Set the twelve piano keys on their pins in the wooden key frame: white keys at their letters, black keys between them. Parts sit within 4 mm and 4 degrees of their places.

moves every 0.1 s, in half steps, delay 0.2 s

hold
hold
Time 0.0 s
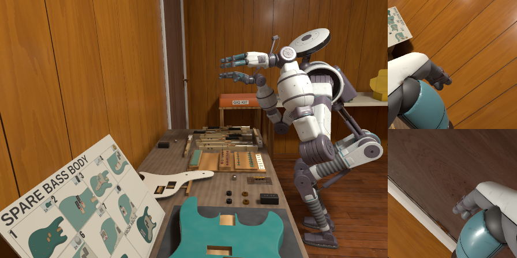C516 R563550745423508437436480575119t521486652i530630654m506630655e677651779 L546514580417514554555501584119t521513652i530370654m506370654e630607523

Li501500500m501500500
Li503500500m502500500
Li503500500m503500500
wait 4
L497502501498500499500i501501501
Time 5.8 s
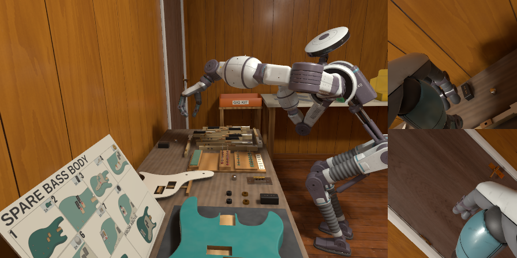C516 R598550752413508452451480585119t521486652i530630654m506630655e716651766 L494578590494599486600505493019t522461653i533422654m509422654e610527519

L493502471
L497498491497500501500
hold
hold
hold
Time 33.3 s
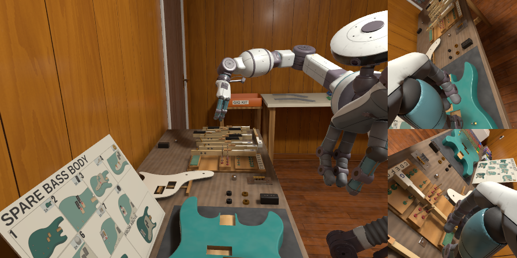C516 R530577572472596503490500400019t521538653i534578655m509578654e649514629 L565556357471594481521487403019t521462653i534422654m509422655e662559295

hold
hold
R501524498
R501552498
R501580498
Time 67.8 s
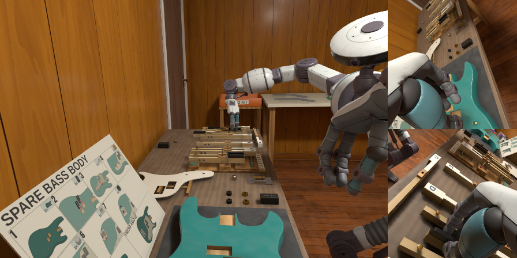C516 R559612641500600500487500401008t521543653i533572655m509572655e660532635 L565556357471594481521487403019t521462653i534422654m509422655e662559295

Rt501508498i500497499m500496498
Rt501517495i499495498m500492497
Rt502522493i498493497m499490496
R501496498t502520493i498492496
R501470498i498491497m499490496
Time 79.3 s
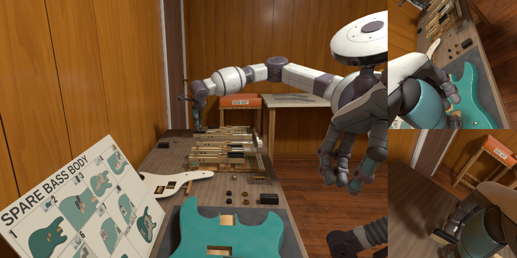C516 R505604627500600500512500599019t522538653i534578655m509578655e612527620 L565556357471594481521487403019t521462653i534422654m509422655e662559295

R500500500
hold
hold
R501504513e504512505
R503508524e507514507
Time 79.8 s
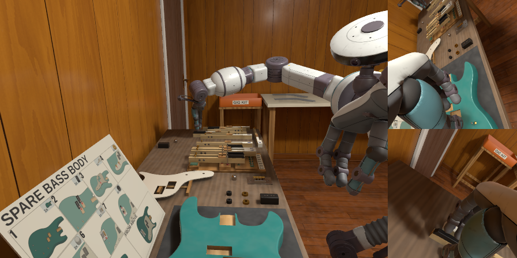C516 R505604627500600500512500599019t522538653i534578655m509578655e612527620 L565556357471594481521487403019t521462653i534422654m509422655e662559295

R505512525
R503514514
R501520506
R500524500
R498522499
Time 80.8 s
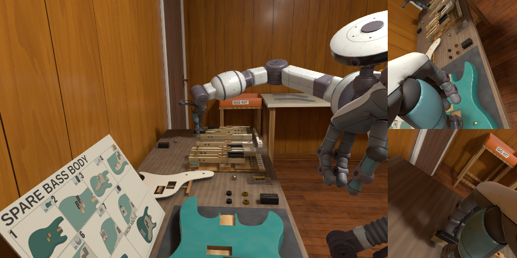C516 R505611631500600500512500599019t522538653i534578655m509578655e613531622 L565556357471594481521487403019t521462653i534422654m509422655e662559295

hold
hold
hold
hold
R501500498
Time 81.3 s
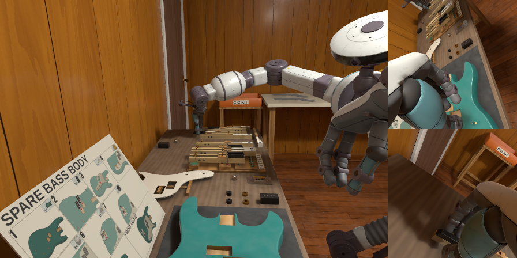C516 R505612631500600500512500599019t522538653i534578655m509578655e613531622 L565556357471594481521487403019t521462653i534422654m509422655e662559295

hold
hold
hold
Rt500503500i500496500m500496500
Rt500505500i500495500m500495500
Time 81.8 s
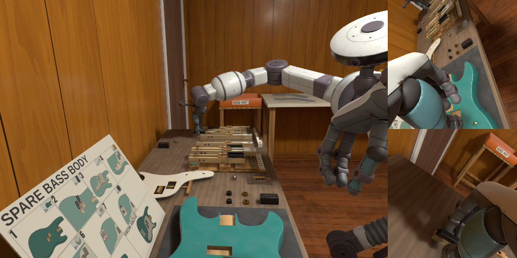C516 R505612631500600500512500599019t522538653i534578655m509578655e613531622 L565556357471594481521487403019t521462653i534422654m509422655e662559295

Ri500495500m500494500
Rt500504500i500494500m500494500
Rt500504500i500494500m500494500
Rt500500499i500499499m500499499
Rt500508497i499497498m500497497
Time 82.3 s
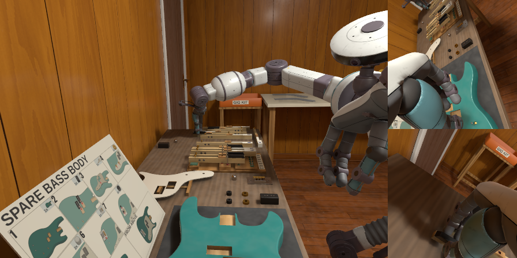C516 R505612631500600500512500599009t522542653i534572655m509572655e613531622 L565556357471594481521487403019t521462653i534422654m509422655e662559295

Rt501515495i498495497m499494496
Rt502519494i498492497m499491496
hold
R500482500
R500454500
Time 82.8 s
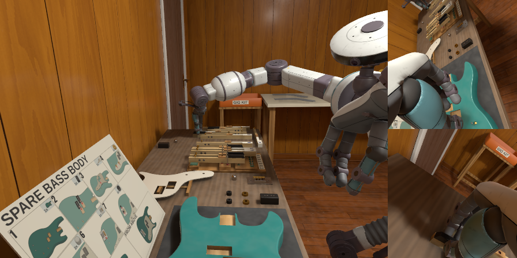C516 R505612631500600500512500599005t521545652i533570654m509570654e613531622 L565556357471594481521487403019t521462653i534422654m509422655e662559295

R501422496t502516495
R505398489500496500500
R512394472502482501500e533466508
R523406450502460504500
R532436432500442507500
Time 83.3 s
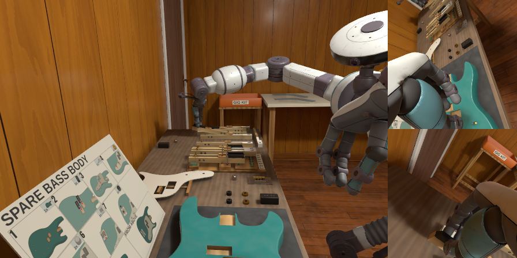C516 R506598630500600500511500599004t521545653i533570654m509570654e615526621 L565556358471594481521487403019t521462653i534422654m509422655e662559295

R536464423500434510500
R536486423499432512500
R535496425496432512500
R533500428496432509500e588538532
R531502431498430503500e569540523
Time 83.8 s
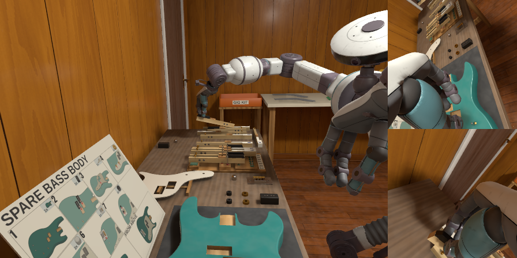C516 R513583611492600500459497591004t522545653i533570654m509570654e639525631 L565556357471594481521487403019t521462653i534422654m509422655e662559295

R528502432505430496500
R525500432514432490500
R522500433520434489500
R522502433524434490500
R526504435525432493500
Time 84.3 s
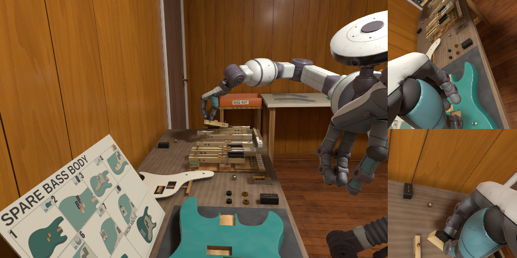C516 R521583594494600501414495551004t522545653i533570654m509570654e650530634 L565556358471594481521487403019t521462653i534422654m509422655e662559295

R527502436525432495500
R527500436520432499500e518514505
R528502434513430502500
R530502436506430502500
R530502438502430504500
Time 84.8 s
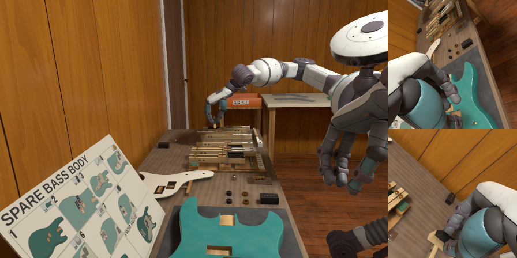C516 R526583579494598518400494499004t522545653i533570654m509570654e653530634 L565556357471594481521487403019t521462653i534422654m509422655e662559295

R530500436499428502500
R530502436494428498500
R528502434491430496500e494508501
R527502433488430492500t501517494e474508499
R527502429488432489500i499491497
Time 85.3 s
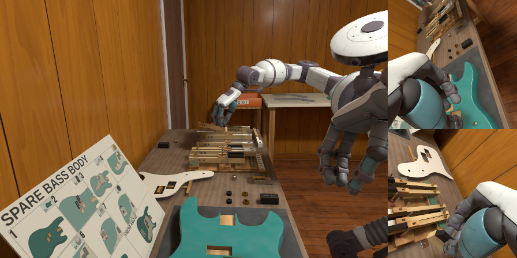C516 R534583562481597512420492440004t522545653i533570654m509569654e658533635 L565556357471594481521487403019t521462653i534422654m509422655e662559295

R529504423489432488500
R531510420491436489500t503513496i498489497m500497499
R530518418492442490500
R525532432495456494500i497486495
R516544455496472495500t502511496m500497499
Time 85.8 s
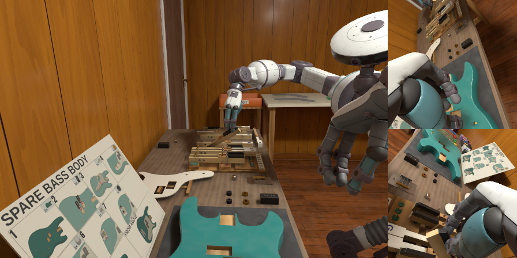C516 R542584543486599495467490406000t520550651i534572655m508564652e648533634 L565556357471594481521487403019t521462653i534422654m509422655e662559295

R510542475i497485495
R504524491498496499500t501511496m500496499
hold
Rt499495503i501501502m500502503
Rt499497502i501499501m500501502
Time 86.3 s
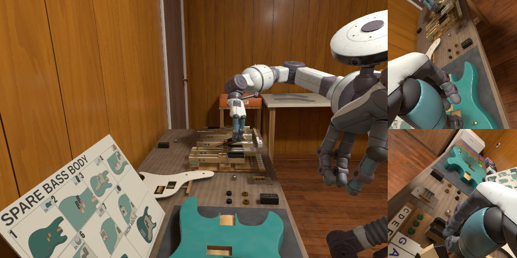C516 R546592532491599490488489401000t522553651i533565653m509563652e639533632 L565556357471594481521487403019t521462653i534422654m509422655e662559295

Rt499499502
Rt500502500i500497499m500499500
R498498496t500501499i500499499m500500499
R494496488t500494500i500506500m500507500
R485492483503500499500t499487501i500511501m500514501
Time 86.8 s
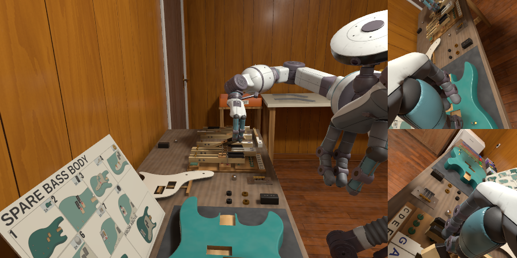C516 R546592532491599490488489401000t522551653i534565655m509564654e638533632 L565556357471594481521487403019t521462653i534422654m509422655e662559295

R479488481505500496500t499485501i500513501m500516501
R480486484510502492500i500511500
R486490493514502490500
R493494500521502488500
R495494504525504485500
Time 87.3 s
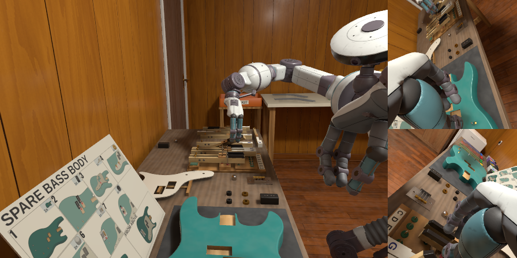C516 R542590529494600493487492401022t521537654i534578655m509580655e632529629 L565556357471594481521487403019t521462653i534422654m509422655e662559295

R493494503527504482500
R491494503530504482500
R491496506532504478500
R493496507532504478500
R493498507534506480500
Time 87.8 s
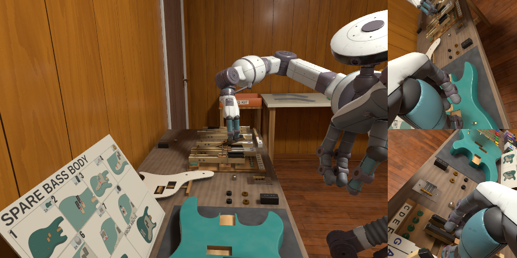C516 R541589530508599514485515402026t521535653i534581655m509581655e621518622 L565556357471594481521487403019t521462653i534422654m509422655e662559295

R494500508534504480500
R497502508532504478500e447466451
R497502508528504481500e451474454
R497502508526504484500e458476456
R499502509522502486500e464480461
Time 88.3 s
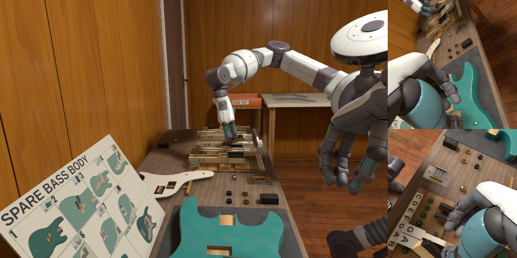C516 R541588534527587540487545411026t521535653i534581655m509581655e607507610 L565556357471594481521487403019t521462653i534422654m509422655e662559295

R500502507517502490500e475488473
hold
R500500500
hold
hold
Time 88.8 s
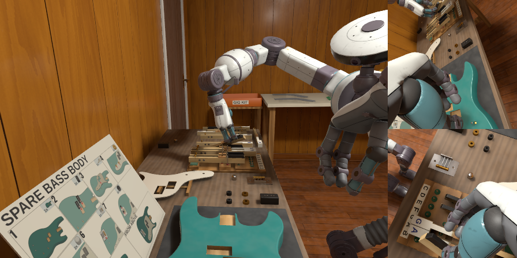C516 R541588536537576553491560420026t521535653i534581655m509581655e599503602 L565556357471594481521487403019t521462653i534422654m509422655e662559295

R502508504
R505518511
R509522516499500502500
R510522514
R510520514
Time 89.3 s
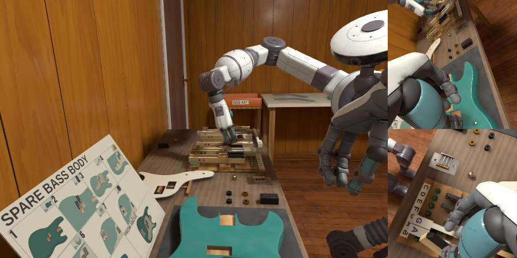C516 R541590537537576553491560420026t521535653i534581655m509581655e600504603 L565556357471594481521487403019t521462653i534422654m509422655e662559295

R508518513
R506514509
R505510506
R504508505
R502506504
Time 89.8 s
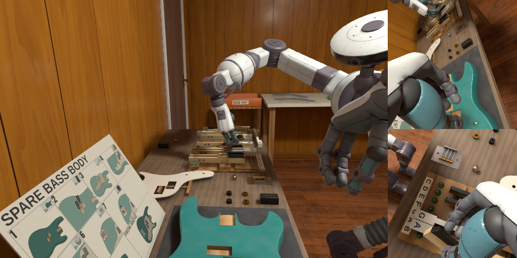C516 R543594540536577553491559420026t521535653i534581655m509581655e602506606 L565556357471594481521487403019t521462653i534422654m509422655e662559295

hold
hold
R500500500
hold
Rt500503500i500498500m500498500
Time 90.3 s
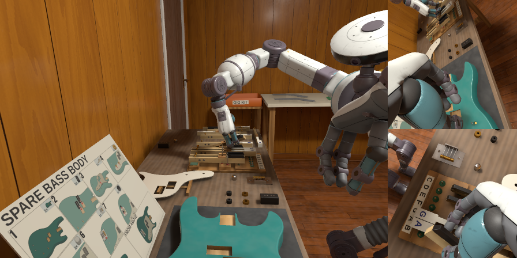C516 R544595541536577553491559420026t521535653i534581655m509581655e602506606 L565556357471594481521487403019t521462653i534422654m509422655e662559295

Rt500506500i500495500m500495500
Rt500506500i500495500
Rt500506500i500495500m500495500
Rt500505500i500495500m500495500
Rt500505500i500495500m500495500
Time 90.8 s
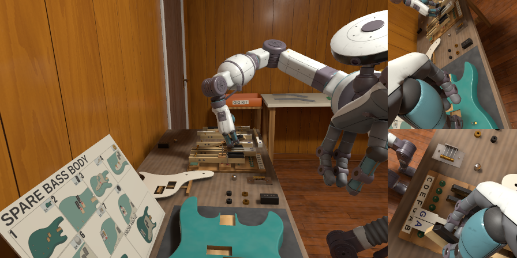C516 R544595541536577553491559420016t521540654i534577655m509577655e602506606 L565556357471594481521487403019t521462653i534422654m509422655e662559295

Rt500500499i500494500m500495500
Rt500502499i500498499m500499499
Rt501510497i499496498m500497498
Rt502519494i498494497m500494497
Rt503523492i498490497m499491496
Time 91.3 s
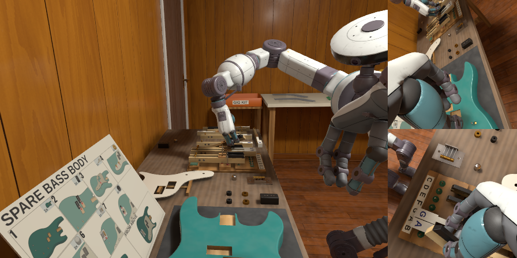C516 R544595541536577553491559420009t521542653i534572655m509572654e602506606 L565556357471594481521487403019t521462653i534422654m509422655e662559295

Rm499491496
R500498500i498489496
R498492499
R496484495
R493474493
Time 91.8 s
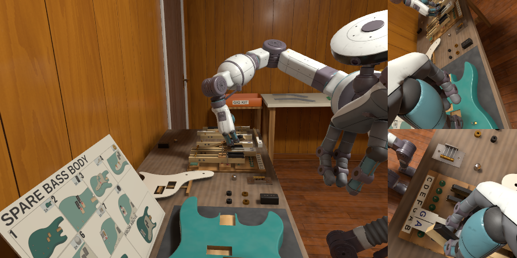C516 R544595541536577553491559420006t521546653i534572655m509571654e602506606 L565556357471594481521487403019t521462653i534422654m509422655e662559295

R493468493502500501500
R496470495503500509500
R502478497507502522500
R508482498506504533500
R510482500502504540500
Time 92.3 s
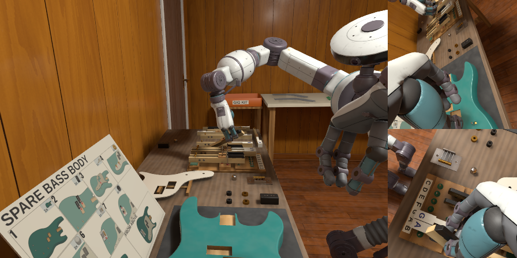C516 R542589540533578554488560421005t520545653i534571654m509572654e605502605 L565556357471594481521487403019t521462653i534422654m509422655e662559295

R510484500498504545500
R510486500495504545500e573506546
R510490500489500544500e575520550
R510494500484496540500e579532555
R508498498477490533500e578546556
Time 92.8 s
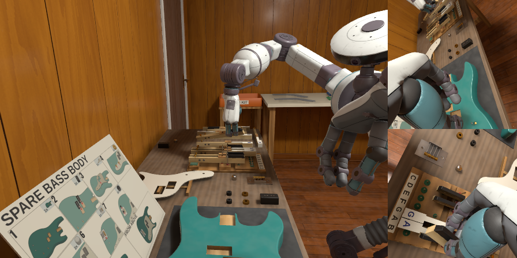C516 R543586539509584554466554423005t520545653i534571654m509572654e618499612 L565556357471594481521487403019t521462653i534422654m509422655e662559295

R508500496472486527500
R505500496467482519500
R503500495467478516500
R502500494466478513500
R502504494466478510500
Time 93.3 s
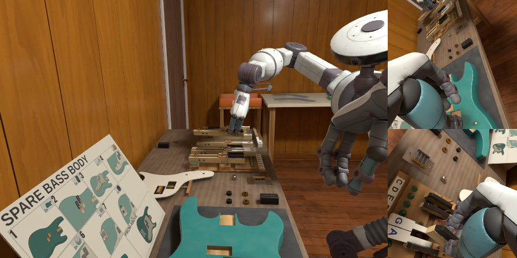C516 R544585537479592532464523410005t520545653i534571654m509572654e639515628 L565556357471594481521487403019t521462653i534422654m509422655e662559295

R500506493468478507500
R500510493472478505500
R497516493477482506500
R498522496479486505500
R499524497486490503500
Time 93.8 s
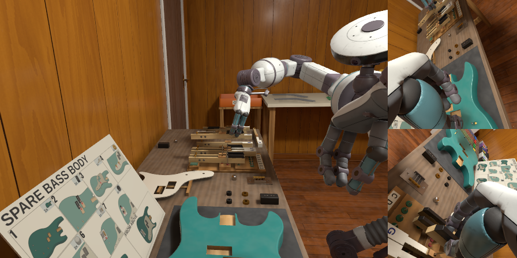C516 R544586534469595504480497402005t520545653i534571654m509572654e647527633 L565556358471594481521487403019t521462653i534422654m509422655e662559295

R501524498492492502500
R499520497494496501500
R498514499
R500506500
hold
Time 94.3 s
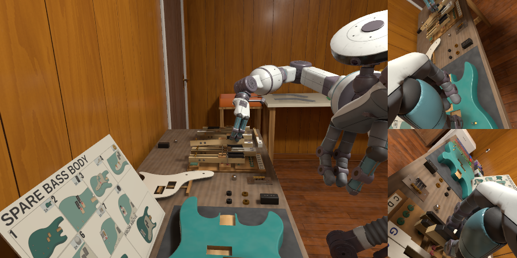C516 R543592533467594489488485402005t520545653i534571654m509572654e649534634 L565556357471594481521487403019t521462653i534422654m509422655e662559295

hold
hold
R501510498507506505500
R502518497512510508500
R502518497510508507500
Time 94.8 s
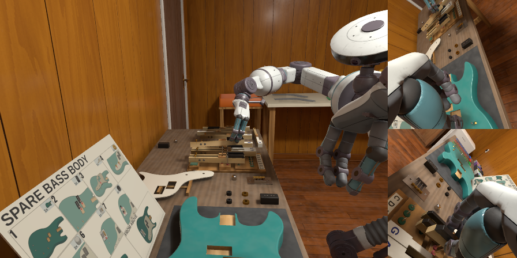C516 R543593533467594490488485402005t520545653i534571654m509572654e649533634 L565556357471594481521487403019t521462653i534422654m509422655e662559295

R501512498t504520493i498491497m499490495
R500514500
R500518500
R500520500
R500518500
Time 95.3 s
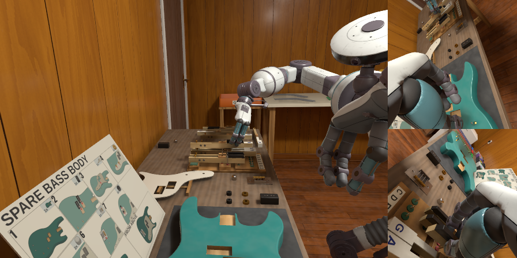C516 R544597533463593497484490402005t521545653i533571654m508571654e649533634 L565556357471594481521487403019t521462653i534422654m509422655e662559295

R500518500e497510501
R500516500e497510501
R500510500e499508502
hold
hold
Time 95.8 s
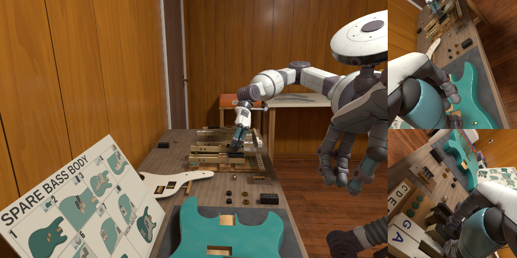C516 R544602533463593497484490402005t521545653i533571654m508571654e648535634 L565556357471594481521487403019t521462653i534422654m509422655e663559295

hold
R500500500t503515495i499493497m500493497
Rt501505499i500498499m500498499
Rt500499500i500501500m500501500
hold
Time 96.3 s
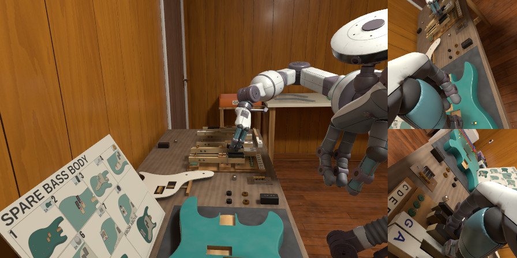C516 R544602533463593497484490402006t521545653i533571654m508571654e648535634 L565556357471594481521487403019t521462653i534422654m509422655e663558295

Ri500501500m500501500
Rt500500499i500501500
Rt500498500i500503500m500503500
Rt500495500i500504500m500504500
hold
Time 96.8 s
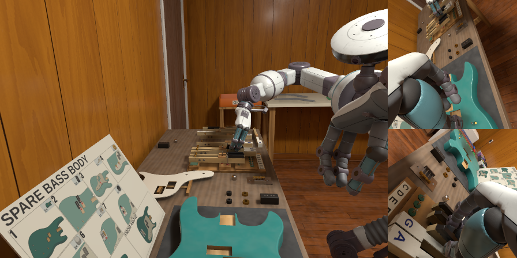C516 R544602533463593497484490402009t521543653i533573654m508573654e648535634 L565556357471594481521487403019t521462653i534422654m509422655e663558295

hold
Rm501501500
hold
R500498500
R500482500
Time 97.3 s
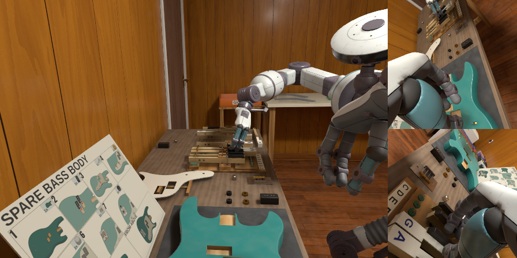C516 R544602533463593497484490402018t521539653i534577654m509577654e648535634 L565556357471594481521487403019t521462653i534422654m509422655e663558295

R500468500
R500474500
R500490500
hold
hold
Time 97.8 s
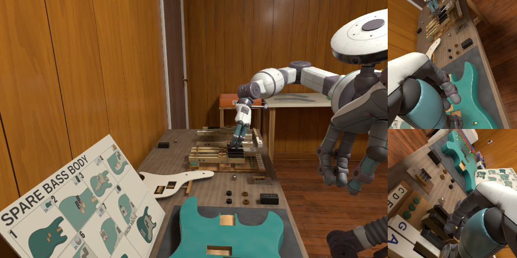C516 R544598533463593497484490402018t521539653i534577654m509577654e648534634 L565556357471594481521487403019t521462653i534422654m509422655e663558295

R497486522500504500500
R496474548501510498500
R491474576501526496500
R489486592500542493500
R488494599497556493500
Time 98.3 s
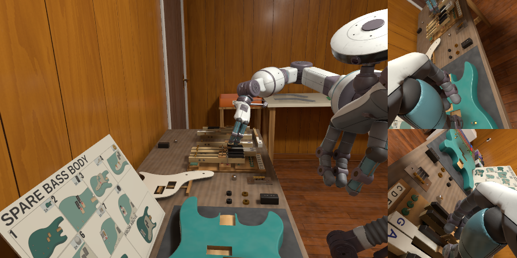C516 R543594539464593499479490403018t521539653i534577654m509577654e654534635 L565556357471594481521487403019t521462653i534422654m509422655e663558295

R486498597496562495500e559530507
R488500594492566497500
R489500590489568502500
R491498586484568509500
R492498582483568510500
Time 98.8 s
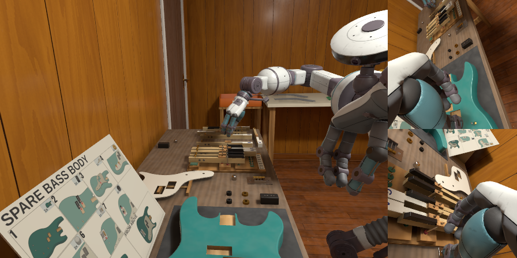C516 R540594562471595510438489422018t521539653i534577654m509577654e667540637 L565556357471594481521487403019t521462653i534422654m509422655e663559295

R493498580485568511500
R490500578485568511500
R491500576485568511500
R491500576485568511500
R492500575485570511500
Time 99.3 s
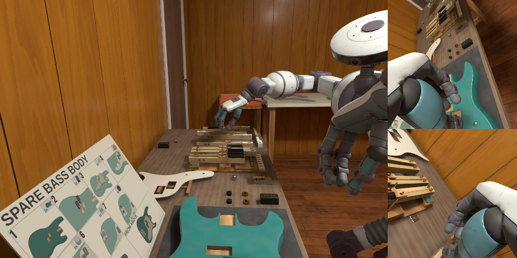C516 R538593585471595514406475479018t521539653i534577654m509577654e680549637 L565556357471594481521487403019t521462653i534422654m509422655e662559295

R490500574485570511500
R489500575486570513500
R489500575486568513500
R491500576486568513500
R490500578485568511500e450478502
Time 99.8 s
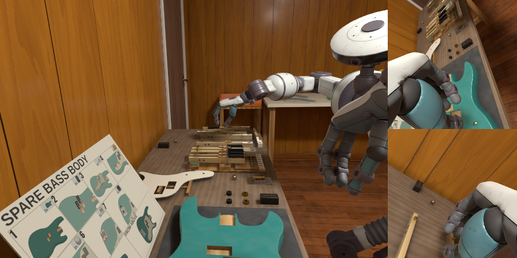C516 R536593605472594517415467540018t521539653i534577654m509577654e677548637 L565556357471594481521487403019t521462653i534422654m509422655e662559295

R487500579483568503500
R486502580481566492500
R484498583479564485500
R484498583475562480500
R483498588475562480500
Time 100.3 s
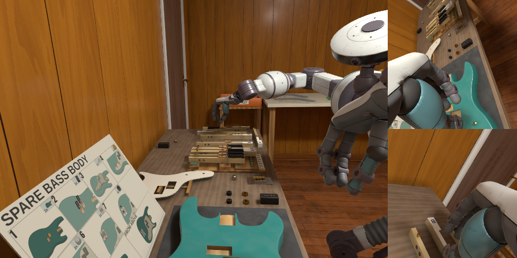C516 R534594626480597517453476585018t521539653i534577654m509577654e663539637 L565556357471594481521487403019t521462653i534422654m509422655e662559295

R483504591476560481500e418466485
R485518589483554486500e427484486
R489536580487546491500e440492488
R493548556493532495500e455498491
R497550529498516499500e473510496
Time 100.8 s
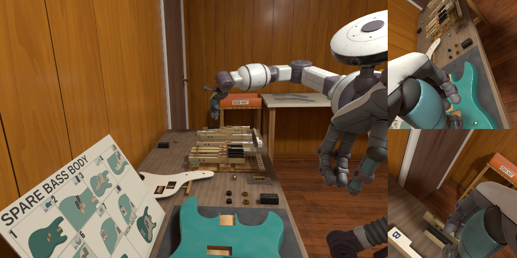C516 R531595645498600502496498600018t521539653i534577654m509577654e648533634 L565556357471594481521487403019t521462653i534422654m509422655e662559295

R499534509503506499500e488512499
R499514502e496504499
hold
hold
R505510496
